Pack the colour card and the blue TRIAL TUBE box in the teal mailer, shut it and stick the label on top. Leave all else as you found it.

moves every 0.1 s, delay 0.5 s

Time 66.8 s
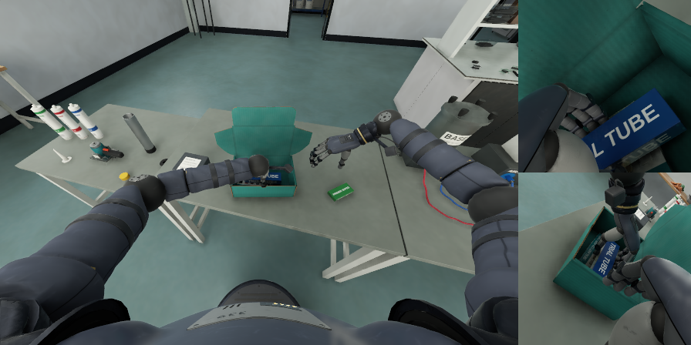C552 R565623356486599500401486499089t516494624i521597625m504599625r487601622l472601604e619575286 L506649364500600500493500400044t515484624i521425625m504425625r488425621l472424610e430589306 E500552

R475509498t500510500i500488500m500488500r500488500l500488500 L498447498506503497500t500495500i500504500m500504500r500504500l500503500e489478505
R483511499t500509500i500495500m500495500r500488500l500489500 L499446498506503497500t500494500i500502500m500501500l500503500
R490513499500500500500t500507500i500495500m500495500r500494500l500490500 L498446498506502497500t500486499i500506500m500502500r500505500l500505500
R494513500t500502500i500496500m500496500r500495500l500496500 L498446498507502496500t500499500i500501500m500501500
R495512500t500499500i500499500m500499500l500497500 L498447499507503496500t500490498i500506499m500504499r500506500l500506500
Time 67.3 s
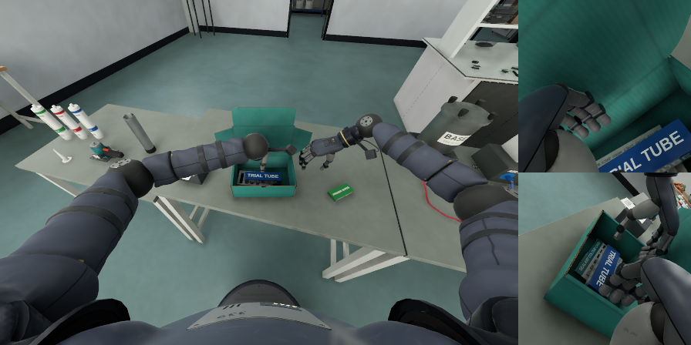C552 R551626356486599500401486499051t515514624i521579625m504579625r487583622l473586609e614578289 L506622363503600506492506401051t515487624i521421625m504421625r488420621l472418610e424578310 E500552

R497510500t501506498i500496499m500498499 L498447503506503497500t500500501i500503500m500503500r500503500l500502500e494475503
R499508500t500500499i500499500m501500500 L498451510505502498500t500498501i500504501m500504501r500504500l500504500
R500506500t500506499i500496499m500498500 L499463526504501498500i500503501m500503501r500503500l500503500
R500505500t500509499i500494499m500497500 L500478539502501499500i500503500m500505500
R500507500t501513497i500493498m500496499 L500492538t500496499i500503499m500501499
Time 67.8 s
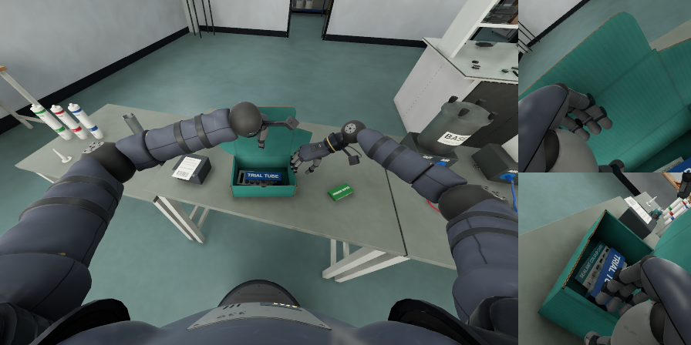C552 R544632356486599500401486499030t515524624i521569625m504569625r487570622l472572609e611581291 L505592363510598518488520403037t515477624i521426625m504424625r488426621l472424610e419567312 E500552

R501508500i500494499 L500501528t500499500i500501500m500503500
Rt499491502i500504501m500502501 L500503515
Rm500504502
Ri499506502 L501501502t500501500
Rt500496501i499505502m499503502
